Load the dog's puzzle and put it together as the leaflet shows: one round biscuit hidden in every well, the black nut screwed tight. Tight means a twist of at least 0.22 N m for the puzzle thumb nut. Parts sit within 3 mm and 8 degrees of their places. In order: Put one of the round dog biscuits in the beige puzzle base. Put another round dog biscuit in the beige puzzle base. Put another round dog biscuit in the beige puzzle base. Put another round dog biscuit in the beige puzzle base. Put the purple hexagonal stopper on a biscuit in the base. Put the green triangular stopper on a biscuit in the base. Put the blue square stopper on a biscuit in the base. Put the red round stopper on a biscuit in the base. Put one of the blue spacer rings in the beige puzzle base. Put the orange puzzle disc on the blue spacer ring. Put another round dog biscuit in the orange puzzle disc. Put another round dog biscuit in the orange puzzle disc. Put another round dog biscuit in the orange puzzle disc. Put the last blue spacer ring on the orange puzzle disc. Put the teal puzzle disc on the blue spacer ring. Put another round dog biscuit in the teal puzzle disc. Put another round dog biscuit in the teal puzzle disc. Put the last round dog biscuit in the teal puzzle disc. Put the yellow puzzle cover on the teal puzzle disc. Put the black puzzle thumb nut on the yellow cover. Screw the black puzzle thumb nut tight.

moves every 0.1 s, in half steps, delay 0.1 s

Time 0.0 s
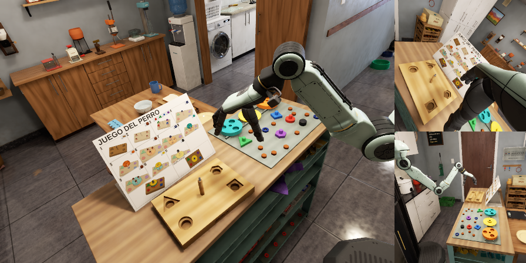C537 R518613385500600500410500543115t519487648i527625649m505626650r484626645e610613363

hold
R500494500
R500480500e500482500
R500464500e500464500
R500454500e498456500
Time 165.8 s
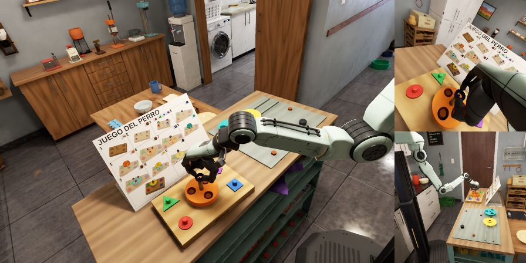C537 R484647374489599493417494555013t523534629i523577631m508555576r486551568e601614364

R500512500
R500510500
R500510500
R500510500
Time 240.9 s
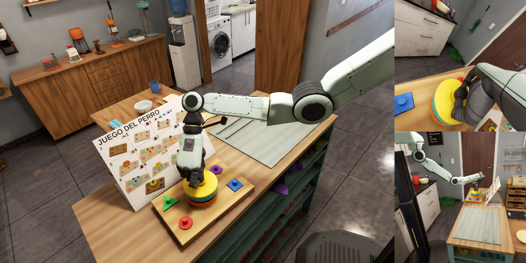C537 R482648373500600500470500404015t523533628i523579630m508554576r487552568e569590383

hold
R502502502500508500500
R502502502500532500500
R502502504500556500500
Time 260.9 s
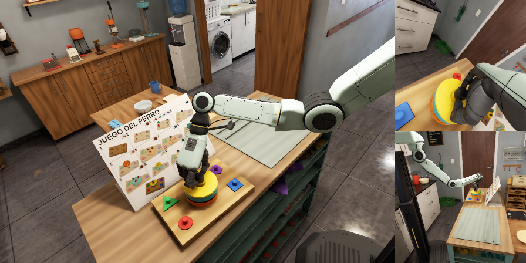C537 R483649374499600500449500414020t522529629i523584630m508552590r487548580e575596381

R502498500498488500500t500498499i500499499
Rt500501498i500497498m500500498r500500498
Rt500504498i501495498m500499496r500500496
R500498500500504500500t500502499i500497499
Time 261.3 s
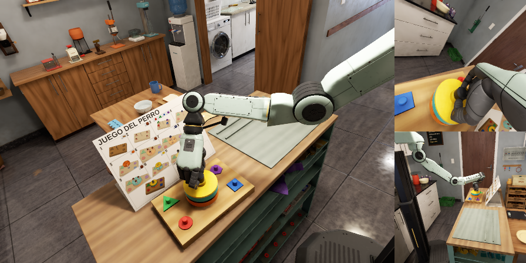C537 R482649374500600500470500405017t522531628i523581630m508552589r487548579e570591383

R500500502500526500500t500502500i500496499m500500496r500500496
R500500502500552500500m500500496r500500497
R500498502500568500500m500500496r500500497
R500500502500574500500t500503499m500500496r500501497
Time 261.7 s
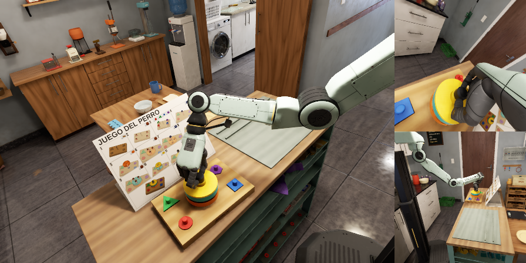C537 R482649374500600500452500412015t522532628i523580630m508552584r487549574e576596381

R500500502500574500500i501495499m500500496r500501497
R500500502500572502500t501504498i501494498r500501497
R502500502500570502500t500505498m500501498r500501497
R502500502500568500500t500506498i501493497m500501498
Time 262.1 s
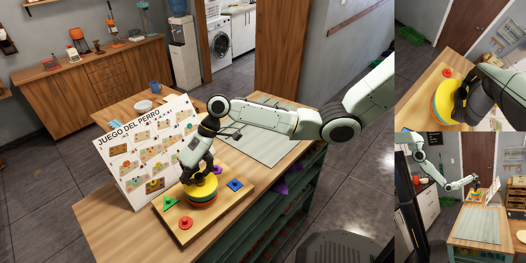C537 R483649374501600500416500445014t522532628i523580630m508552579r487550570e589607375

R502500500500566500500m500501498r500502499
R502500500500566500500m500502498
R502500502502564500500
R502500500502564500500
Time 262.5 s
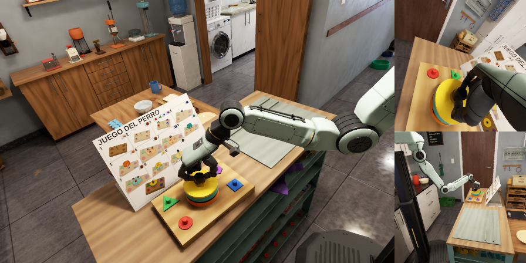C537 R483649374500600499400500494015t522532628i523579630m508553576r487551568e596612369

R500500500500564500500
R500500500500564500500
R500500500502566500500
R500500500502570498500
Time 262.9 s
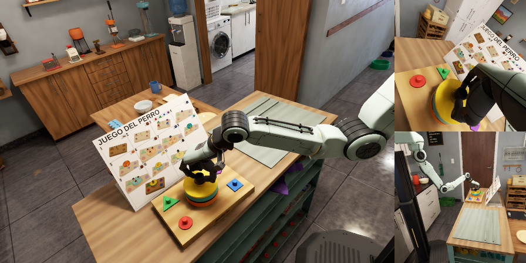C537 R484649374499600499412500547015t522532628i523579630m508554575r487552568e596612364

R500500500500572498500
R500500500500572498500
R500500500500576498500
R500500500500578498500
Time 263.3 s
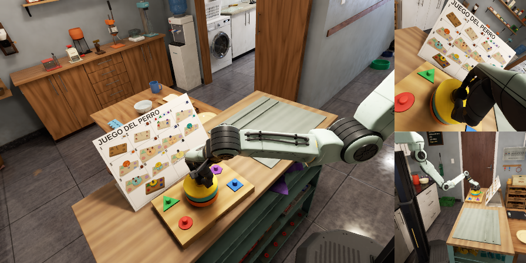C537 R484649374499600500449500586015t522532629i523579630m508554575r487552568e588607359

R500500500500574498500t501504499i501496499
R500500500500560498500t500501500i500499500
R500498500500536498500t500499500i500501500
R500500502499496496500
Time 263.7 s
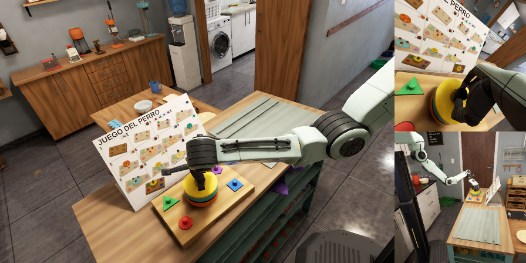C537 R484649373499600500495500600016t522532629i523579630m508554575r487552568e574597355

R499500504498460496500t501499499i500501499
R501500504498438498500t501499500
R502500504500426500500t500496500i499503500
R502500504500422500500
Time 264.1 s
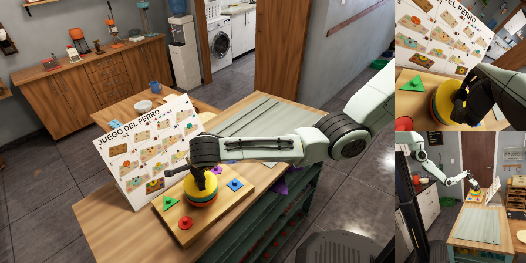C537 R484648374500600500485500599018t523530629i523581630m508554575r487552568e579601356

R500502502498424500500i500502500
R498502500498424500500t500500499i500501500m500499505r500498504
R498502502500426500500i500501500m500498509r500499506
R500502502500430500500t500501500m500498509r500499506
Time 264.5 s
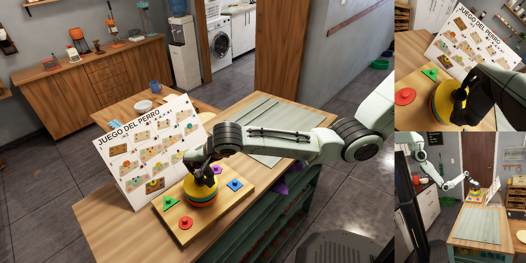C537 R484648374500600500429500570023t522527629i523584630m508554577r487551569e592609361

R500502500498434500500m500500507r500499506
R500500500498434500500m500500505r500498505
R498500500498434500500r500498504
R498500500498434500500r500499502
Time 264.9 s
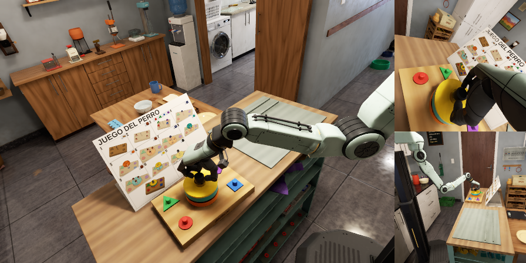C537 R483648374501600501405500532022t522528629i523584630m508552587r487550577e597612366

R498500500496434501500m500500501
R498500500496434501500
R498500500498432500500
R498500498498430500500
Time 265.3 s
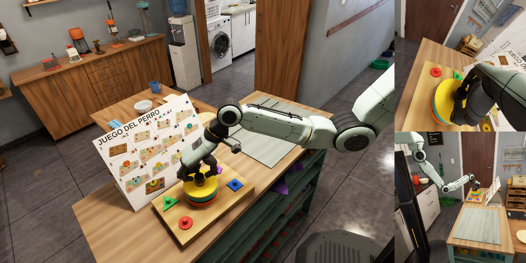C537 R483648374500600501403500477022t522528629i523584630m508552589r487548579e594610372

R498500498498428500500
R498500498498426500500
R500498500498424498500
R500498498498426498500t500504500i500497500
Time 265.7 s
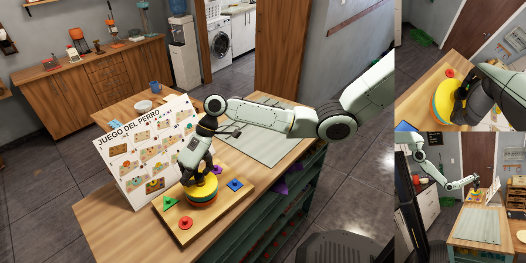C537 R482649374500600501428500431022t522528629i523584630m508552589r487548579e584603378

R500498498498432500500t500505500i500496500
R500496498498452500500i500496501
R500496500498478498500t500503500i500496501
Rt500499499i500499499
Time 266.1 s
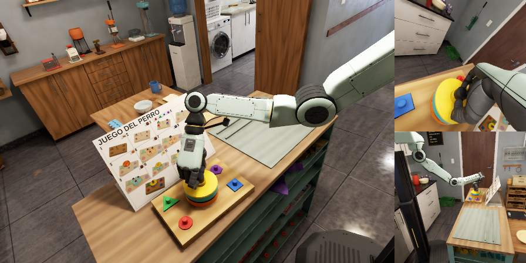C537 R482649374499600501468500405016t522531629i523581631m508552589r487548579e571592382

Rt500501499i501497498m500500498r500501498
Rt500504498i501494497m500499496r500500496
R500500500500518500500t500503499i501496498
R500498502500544500500i501496499m500500496r500500497
